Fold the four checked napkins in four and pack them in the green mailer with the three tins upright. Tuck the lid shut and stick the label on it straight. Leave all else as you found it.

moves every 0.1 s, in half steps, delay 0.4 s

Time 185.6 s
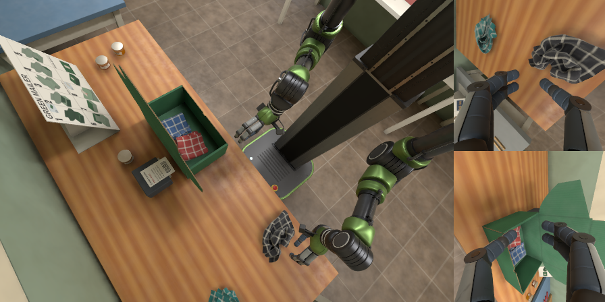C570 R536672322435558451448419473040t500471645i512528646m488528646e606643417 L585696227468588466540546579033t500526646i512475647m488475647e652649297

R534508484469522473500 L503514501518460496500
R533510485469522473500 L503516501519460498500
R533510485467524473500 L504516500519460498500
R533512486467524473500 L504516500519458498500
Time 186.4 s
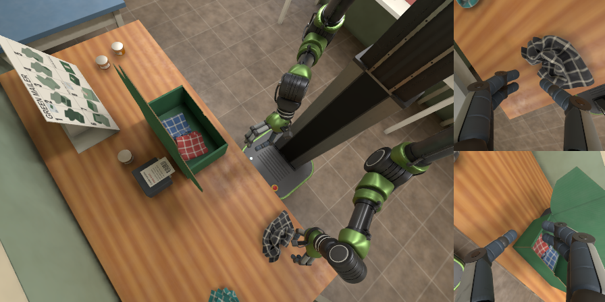C570 R547675316439559448425436516040t500471645i512528646m488528646e608641424 L587701227486596475498525597033t500526646i512475647m488475647e648648291

R529512486470520474500 L504516500517464499500
R528514489471520476500 L504516500514466498500
R526514490474520477500 L503516501514468498500
R524512491475518479500 L503514501514470498500
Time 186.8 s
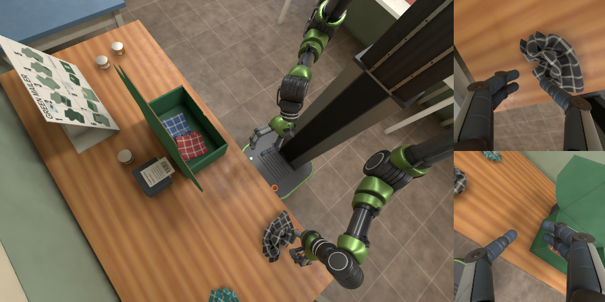C570 R552677313441559445419453536040t500471645i512528646m488528646e609639427 L587704227493598483477515596033t500526646i512475647m488475647e647648288

R524512491477516480500 L503512501513472498500
R522510490478516482500 L504512500513472498500
R520508491479514483500 L503512501510476498500
R518508491482512484500 L504510500510478498500
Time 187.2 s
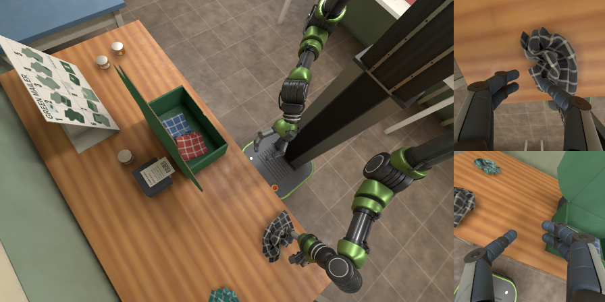C570 R556679311442558443419471552040t500471645i512528646m488528646e608637431 L588707227497600491459507591033t500526646i512475647m488475647e646647287

R515506495485510487500 L503508501508482498500
R514506496489510490500 L503506501506484499500
R510502498490506494500 L503504501504490500500
hold
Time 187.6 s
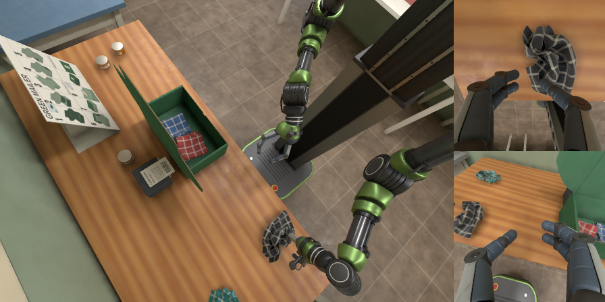C570 R559681309443557441422486561040t500471645i512528646m488528646e606636434 L588710227500600497446502584033t500526646i512475647m488475647e646647285

hold
R501500502500500500500
hold
hold
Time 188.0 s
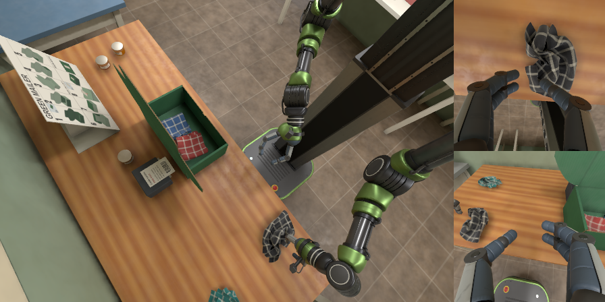C570 R561682308443556440424493565040t500471645i512528646m488528646e604636435 L588711227500600500440500580033t500526646i512475647m488475647e646647285

L501510502
R503498501 L502522504
L504534505
L505542506
L505548506
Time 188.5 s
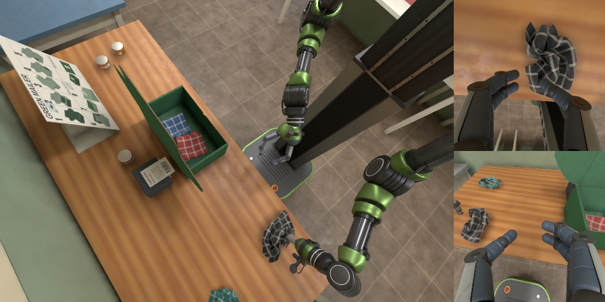C570 R561682308444556440424494565040t500471645i512528646m488528646e604636435 L588711227500600500440500580033t500526646i512475647m488475647e646647285

L505552506
L505550506
L504546505
L504536505
